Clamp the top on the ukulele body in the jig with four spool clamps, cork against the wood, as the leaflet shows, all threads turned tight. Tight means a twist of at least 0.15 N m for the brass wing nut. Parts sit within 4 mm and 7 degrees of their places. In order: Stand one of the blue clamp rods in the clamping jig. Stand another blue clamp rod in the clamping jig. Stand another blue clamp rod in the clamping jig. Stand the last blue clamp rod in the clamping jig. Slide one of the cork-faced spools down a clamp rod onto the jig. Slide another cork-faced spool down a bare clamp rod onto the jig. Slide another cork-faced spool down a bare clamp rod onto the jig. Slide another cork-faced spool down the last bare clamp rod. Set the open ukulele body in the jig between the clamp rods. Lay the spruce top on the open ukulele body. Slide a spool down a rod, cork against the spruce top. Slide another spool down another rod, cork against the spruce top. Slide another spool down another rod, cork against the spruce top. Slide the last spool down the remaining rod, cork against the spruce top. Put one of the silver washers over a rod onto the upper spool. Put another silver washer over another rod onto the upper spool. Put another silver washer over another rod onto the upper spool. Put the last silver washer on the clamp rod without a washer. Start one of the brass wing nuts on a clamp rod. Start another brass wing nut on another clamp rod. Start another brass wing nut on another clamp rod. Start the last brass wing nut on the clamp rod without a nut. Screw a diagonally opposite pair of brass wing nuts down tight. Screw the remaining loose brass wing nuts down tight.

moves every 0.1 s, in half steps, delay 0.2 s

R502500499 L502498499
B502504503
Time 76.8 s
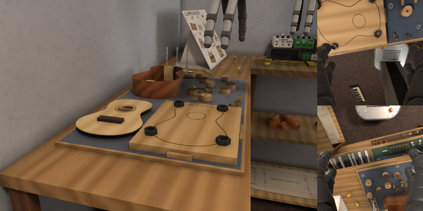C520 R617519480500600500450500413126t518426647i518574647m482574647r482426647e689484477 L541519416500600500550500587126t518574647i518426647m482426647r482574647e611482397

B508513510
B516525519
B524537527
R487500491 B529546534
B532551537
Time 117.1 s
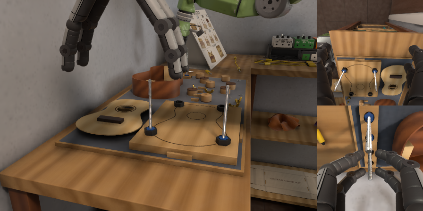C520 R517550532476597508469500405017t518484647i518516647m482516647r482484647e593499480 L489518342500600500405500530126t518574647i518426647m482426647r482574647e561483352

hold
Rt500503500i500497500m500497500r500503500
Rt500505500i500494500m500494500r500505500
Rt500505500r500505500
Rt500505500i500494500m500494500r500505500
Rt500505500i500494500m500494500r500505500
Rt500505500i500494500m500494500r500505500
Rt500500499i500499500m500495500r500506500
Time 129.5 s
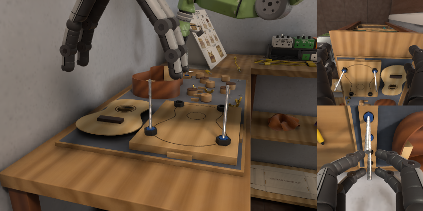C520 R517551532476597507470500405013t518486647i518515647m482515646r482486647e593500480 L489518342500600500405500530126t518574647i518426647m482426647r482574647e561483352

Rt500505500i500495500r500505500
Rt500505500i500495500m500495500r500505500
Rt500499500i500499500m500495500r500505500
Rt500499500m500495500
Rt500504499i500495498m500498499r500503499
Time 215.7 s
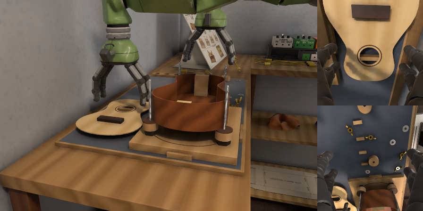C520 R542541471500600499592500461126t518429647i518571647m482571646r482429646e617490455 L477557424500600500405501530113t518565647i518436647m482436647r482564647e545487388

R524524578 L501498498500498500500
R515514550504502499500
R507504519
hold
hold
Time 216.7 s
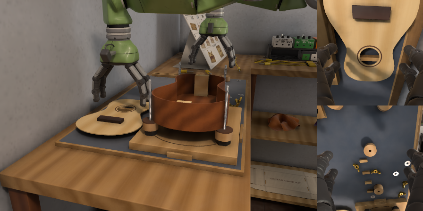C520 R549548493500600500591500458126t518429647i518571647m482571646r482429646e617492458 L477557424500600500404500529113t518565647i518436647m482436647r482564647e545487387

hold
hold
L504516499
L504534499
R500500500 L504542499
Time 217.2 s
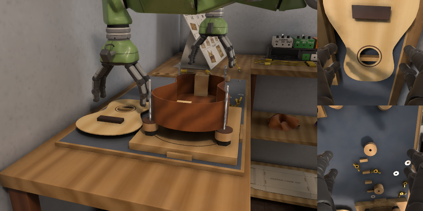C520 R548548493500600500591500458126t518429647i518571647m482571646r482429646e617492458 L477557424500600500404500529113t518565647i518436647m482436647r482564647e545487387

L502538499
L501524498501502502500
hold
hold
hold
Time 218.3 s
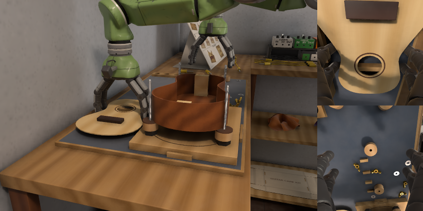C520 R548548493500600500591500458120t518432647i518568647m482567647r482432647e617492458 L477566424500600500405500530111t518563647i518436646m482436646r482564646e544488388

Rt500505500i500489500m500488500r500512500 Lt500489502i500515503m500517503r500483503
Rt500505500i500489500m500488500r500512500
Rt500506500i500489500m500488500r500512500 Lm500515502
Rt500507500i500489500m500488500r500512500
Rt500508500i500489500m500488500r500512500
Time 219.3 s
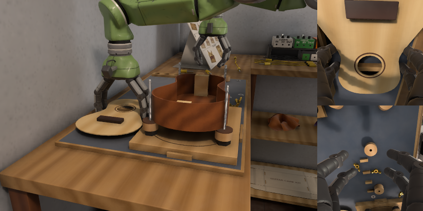C520 R548548493500600500591500458061t518457647i518535647m482532647r482468647e617492458 L477566424500600500405500530109t518562647i518437647m482437647r482563647e544488388

Rt500512500i500496500m500498500r500502500
Rt500503499i500494499m500494499r500506499
Rt500505498i500490497m500489497r500511497
Rt500503500i500499500m500499500r500501500 L504494499
Rt500507499i500497499m500497499r500503499 L504478499
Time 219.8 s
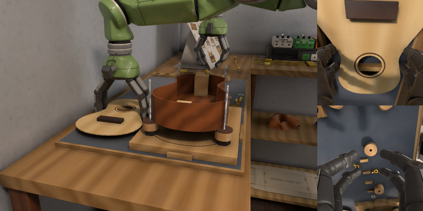C520 R548548493500600500591500458035t518473647i518524647m482524646r482476647e617492458 L477566424500600500405500530109t518562647i518437647m482437647r482563647e544488388

Rt500502501i500506502m500506502r500494502 L503458497
Ri500504501m500504501r500496501 L505432497
L513412493
Rt500499500i500502500 L522402488
L528402482
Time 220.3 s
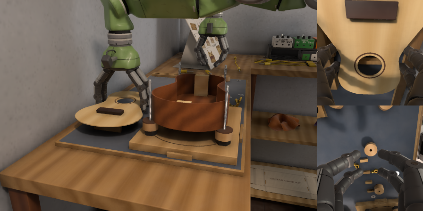C520 R548548493500600500591500458029t518477647i518522647m482522646r482478646e617492458 L478558424500600500405500530109t518562647i518437647m482437647r482563647e546488387

L534402479
L543412474
L561442464
L581474452
L591494445
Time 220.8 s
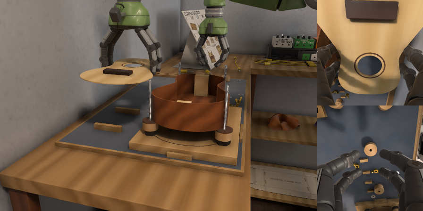C520 R548548493500600500591500458032t518476647i518524647m482524646r482476647e617492458 L485534419499600500405499530109t518562647i518437647m482437647r482563647e553486383

L593498445
L593502445
L589504446
L577508453
L561508464
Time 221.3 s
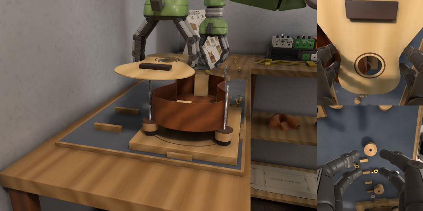C520 R548548493500600500591500458032t518476647i518524647m482524646r482476647e617492458 L507530406498600500405498530109t518562647i518437647m482437647r482563647e574491371

L536506480
L514504492
hold
hold
hold
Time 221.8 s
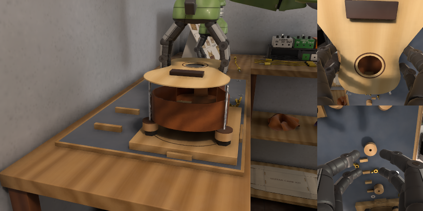C520 R548548493500600500591500458032t518476647i518524647m482524646r482476647e617492458 L520532398499600500405499530109t518562647i518437647m482437647r482563647e586493365

hold
R504498499
R504498499
R504498499
hold
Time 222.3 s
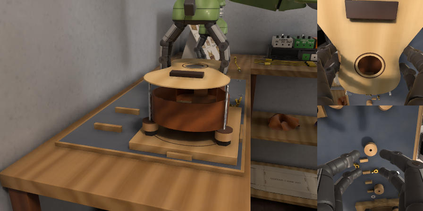C520 R548548493500600500591500458032t518476647i518524647m482524646r482476647e617492458 L520532398500600500405500530109t518562647i518437647m482437647r482563647e586492365

hold
L508500516498500501500
L513502534497500503500
L515502544
L515502544
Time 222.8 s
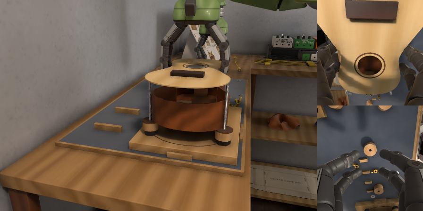C520 R549548493500600500591500458032t518476647i518524647m482524646r482476647e617492458 L521532401500600499405500530109t518562647i518437647m482437647r482563647e586492365

L513502534
L509504520
Re498502501 L504508509e502488501
L502512501
L502516499
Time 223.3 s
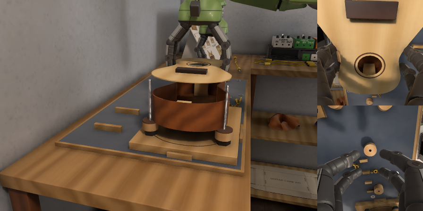C520 R549548493500600500591500458032t518476647i518524647m482524646r482476647e617492458 L524533409499600498405499530109t518562647i518437647m482437647r482563647e585492368

L502516499
L502508499
hold
hold
L501518498
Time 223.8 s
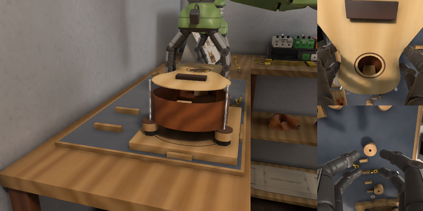C520 R549548493500600500591500458032t518476647i518524647m482524646r482476647e617492458 L524537410499600498405499530109t518562647i518437647m482437647r482563647e586492367

L501534498
L501534498499500498500
L502520499
L502510499
hold
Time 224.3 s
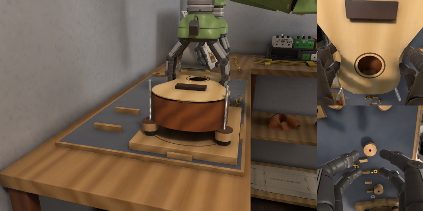C520 R549548493500600500591500458032t518476647i518524647m482524646r482476647e617492458 L524542409500600498405500530109t518562647i518437647m482437647r482563647e586494367

hold
R502522499 L501502498500502500500t501493501i499510502m499512502r499489502
R500544500 Lt500498501i500503501m500504501r500496501
R501554498 Lt500501500i500499500m500499500r500501500
R501550498 L502500499t500501500i500499500m500499500r500501500
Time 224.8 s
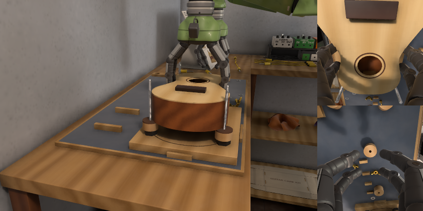C520 R549551493501600500591500458032t518476647i518524647m482524646r482476647e617493458 L524543409499600498405500531109t518562647i518437647m482437647r482563647e586495367

R501532498 L502498499500498500500t500502500i500498500m500498500r500502500
R502510499501500502500 L501492498t500502500i500498500m500498500r500502500
L501470496t500506500i500495500m500494500r500505500
L497448488t500506500m500495500r500505500
L481446457i500496500
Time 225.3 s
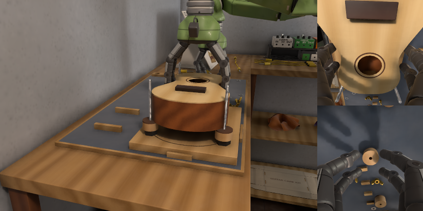C520 R548559493500600500591500458032t518476647i518524647m482524646r482476647e617497458 L524542409499600498405500530116t518566647i518434647m482434647r482566647e586495367

L464458425
L453466407
L452472403
L454474402
L455476404500502500500
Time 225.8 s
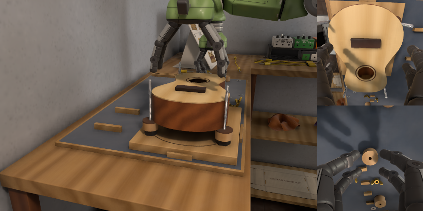C520 R549559493500600500591500458032t518476647i518524647m482524646r482476647e618497458 L515531394499600499405500530126t518571647i518429647m482429647r482571647e584490365

L455476404
L455476404
L452476403
L453476405
L452476403500500500500
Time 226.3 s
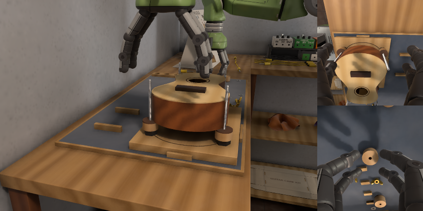C520 R549559493500600500591500458032t518476647i518524647m482524646r482476647e618497458 L503525368500600500405500531126t518571647i518429647m482429647r482571647e577487361

L455476406
L460478417
L468482434
L484490461
hold
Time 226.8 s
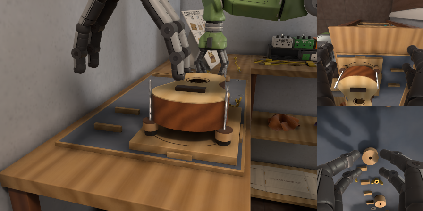C520 R548559493500600500591500458032t518476647i518524647m482524646r482476647e618497458 L490519345501600500405501531126t518571647i518429647m482429647r482571647e564482354

hold
L503498503
hold
hold
R500500500
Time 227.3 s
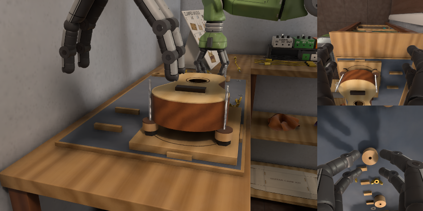C520 R549559493500600500591500458032t518476647i518524647m482524646r482476647e618497458 L489518341500600500405500531126t518571647i518429647m482429647r482571647e561481352

L502498501
R501500502
L502498501
hold
hold
R504514499e500514500
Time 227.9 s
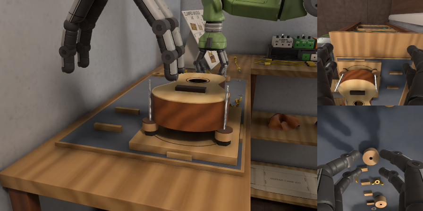C520 R548560493500600500591500458032t518476647i518524647m482524646r482476647e617497458 L489518342500600500405500531126t518571647i518429647m482429647r482571647e561481352

R503528497
R504532499
R502526499
R502518499 L502500501
hold
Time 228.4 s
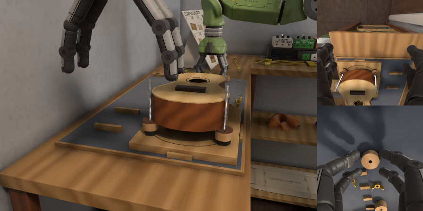C520 R548564493500600500591500458032t518476647i518524647m482524646r482476647e618500458 L489518342500600500405500531126t518571647i518429647m482429647r482571647e561481352

hold
hold
Rt500505500i500495500m500495500r500505500
hold
Rt500505500i500495500r500505500
Rt500505500i500495500m500495500r500505500
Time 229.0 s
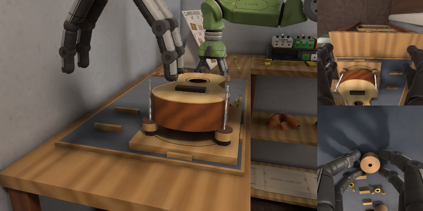C520 R548566492500600500591500458028t518478647i518522647m482522646r482478647e618500458 L489519342500600500405500531126t518571647i518429647m482429647r482571647e561481352

Rt500505500i500495500m500495500r500505500
Rt500505500i500495500r500505500
Rt500505500i500494500m500495500r500505500
Rt500505500i500494500m500495500r500505500
Rt500501500i500499500m500498500r500505500
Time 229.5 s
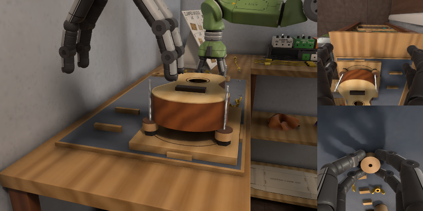C520 R548566493500600500591500458013t518486647i518515647m482515646r482485647e618500458 L489519342500600500405500531126t518571647i518429647m482429647r482571647e561481352

Rt500502499i500496498m500497499r500503499
Rt500506497i500491496m500492497r500508496
Rt500509496i500487494m500488495r500511494
R502488499t500507497i500490496m500491496r500509496
R501468496
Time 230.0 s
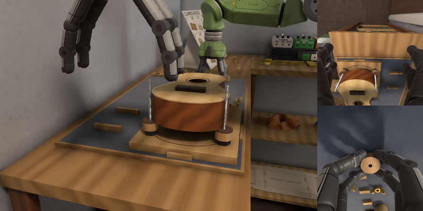C520 R548566492500600500591500458008t519488646i518512646m482513647r482488646e618500458 L489519342500600500405500531126t518571647i518429647m482429647r482571647e561481352

R490452476t499505498
R475446442498498501500
R462446419
R458446410500496500500t499507497i500489496m500490496r500510496
R456446408t500508497i500488496m500489496r500511496
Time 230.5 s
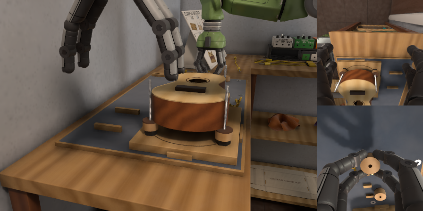C520 R545557485500600500591500458007t519489646i518512646m482512646r482489646e617498457 L489518342500600500405500531126t518571647i518429647m482429647r482571647e561481352

R458446410498496501500i500487495m500488495r500512495
R458446410i500488495
R458446410498496499500
R459446412
R459446412498496501500t499506498i500490496m500491497r500510496
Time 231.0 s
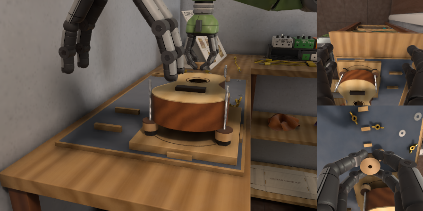C520 R533543461500600500592500461006t519489646i518511646m482511646r482489646e610494454 L489519342500600500405500531126t518571647i518429647m482429647r482571647e561481353

R458448410t499505498i500492497m500493498r500508497
R458448408498496501500
R457458406
R457474404498498501500t499506497i501490496m501491496r501510496
R454486400499496502500m501490496r501510496
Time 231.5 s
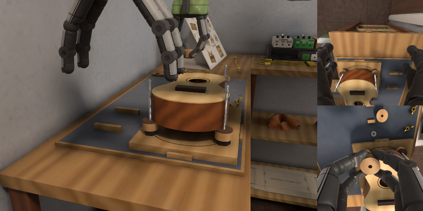C520 R521529436500600500593500464007t519489646i518512646m482512646r482489646e596486448 L489519342500600500405500531126t518571647i518429647m482429647r482571647e561481353

R453490399499496502500t499507497i501488495m501489495r501512495
R454492400499496502500t499508497m501489495r501512495
R454492400i501488495m501489495r501512495
R453492399498496501500i501488495r501512495
R453492399i501488495m501489496r501512495
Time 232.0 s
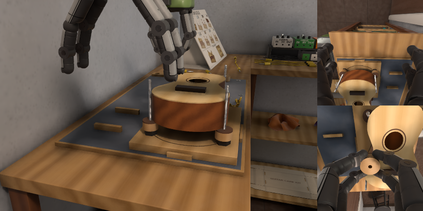C520 R508526410500600500594500467006t519489646i518512646m482511646r482489646e581480436 L489519342500600500405500531126t518571647i518429647m482429647r482571647e561481353

R456494408499496502500
R463500421
R476502446
R490500478
hold
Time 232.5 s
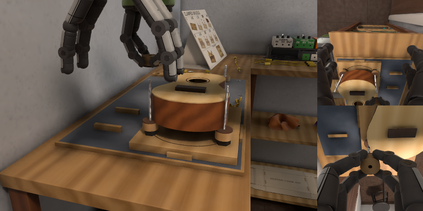C520 R496525386501600501595499470006t519489646i518512646m482512646r482489646e566469421 L489519341500600500405500531126t518571647i518429647m482429647r482571647e561481353

Rt499506497i501490495m501491496r501510495
Rt499505498i501492497m501493497r501508497
Ri501492497m501493497r501508497
R503502503i501492497m501493497r501508497
R505516513t499505498i501491497m501492497r501508497
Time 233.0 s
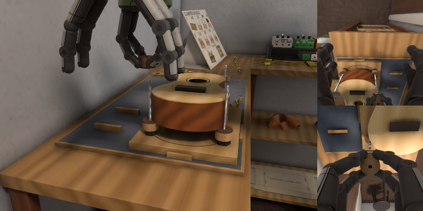C520 R495525384500600500595500469007t519489646i518512646m482512646r482489646e564467419 L489519342500600500405500531126t518571647i518429647m482429647r482571647e561481353

R508530525i501491497m501492497r501508497
R510532524i501491497m501492497r501508497
R508522514i501491497m501493497r501508497
R504510507i501492496m501493497r501508497
Ri501491496m501493497r501508497
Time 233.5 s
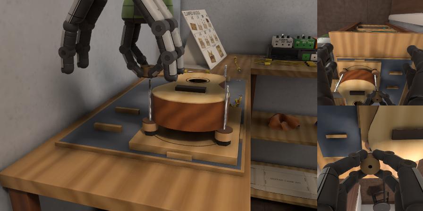C520 R496531388500600500595500470007t519489646i518512647m482512646r482489646e566471421 L489519342500600500405500531126t518571647i518429647m482429647r482571647e561481353

Ri501491496m501492497r501508497
Ri501492497m501492497r501508497
R504498501i501492497m501493497r501508497
Ri501492497m501493497r501508497
R505498503i501492497m501493497r501508497
R505496503i502492497m502492497r502508497
Ri502492497m502492497r502508497
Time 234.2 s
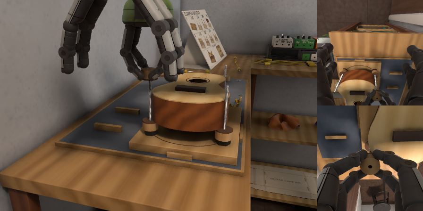C520 R496532388500600500595500469007t519489646i518512646m482512646r482489646e566472422 L489519342500600500405500531126t518571647i518429647m482429647r482571647e561481353

Ri502492497m502493497r502508497
Ri502492497m502493498r502508497
Ri502492497m502493498r502508497
Ri502492497m502493498r502508497
R504500501i502491497m502492497r502508497
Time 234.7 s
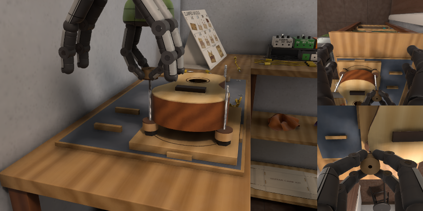C520 R497532388500600500595500469007t519489646i518512646m482512646r482489646e567473422 L489519342500600500405500531126t518571647i518429647m482429647r482571647e561481353

R504504501i502491497m502492497r502508497
R504508501i502491497m502492497r502508497
R502506501i502491497m502492497r502508497
Ri502491497m502492497r502508497
R503500503i502491496m502492497r502508497
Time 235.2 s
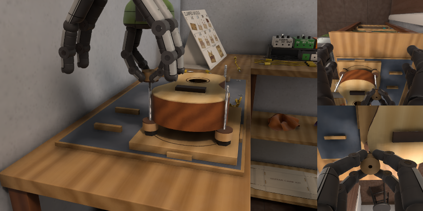C520 R497533388500600500595500470007t519489646i518512647m482512646r482489646e567473422 L489519342500600500405500531126t518571647i518429647m482429647r482571647e561481353

Ri502491496m502492497r502508497
Ri502491496m502492497r502508497
Ri502492497m502492497r502508497
R504500501i502492497m502492497r502508497
R504514501i502492497m502492497r502508497
R502528501i502492497m502492497r502508497
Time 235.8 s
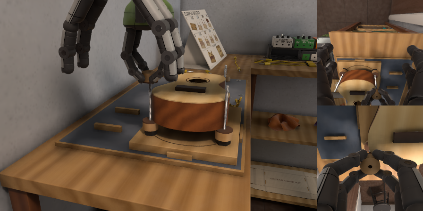C520 R497534388500600500595500469007t519489646i518512646m482512646r482489646e567473422 L489519342500600500405500531126t518571647i518429647m482429647r482571647e561481353

R502528501i502492497m502492497r502508497
R502520501i502492497m502492497r502508497
R504510501i502492497m502492497r502508497
Ri502491497m502492497r502508497
Ri502492497m502492497r502508497
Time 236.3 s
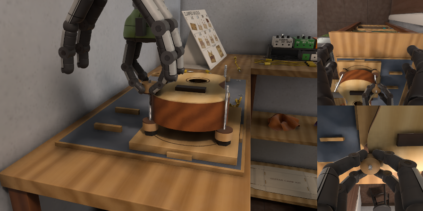C520 R497540388500600500595500469007t519489646i518512646m482512646r482489646e567475422 L489519342500600500405500531126t518571647i518429647m482429647r482571647e561481353

Ri502491496m502492497r502508497
Rt499504499i502493498m502494498r502506498
Rt500501499i501498499m501498499r501502499
R502498501500502500500t500499500i500501500m500501500r500499500
Rt500499500i500501500r500499500
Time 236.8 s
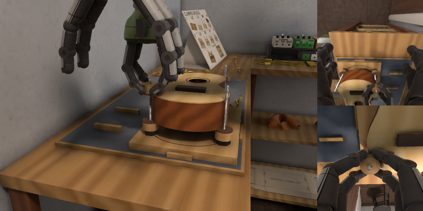C520 R497540388500600500595500469007t519489646i518512647m482512646r482488646e567475422 L489519342500600500405500531126t518571647i518429647m482429647r482571647e561481353

R503498503500500500500t500498500i500502500m500502500r500498500
R503496503500498500500t500498500i500502500m500502500r500498500
R503490503t500494500i500507500m500506500r500494500
R505468505t499490500i500512499m500511500r500489499
R512448515500502500500i500509500m500508500r500491500
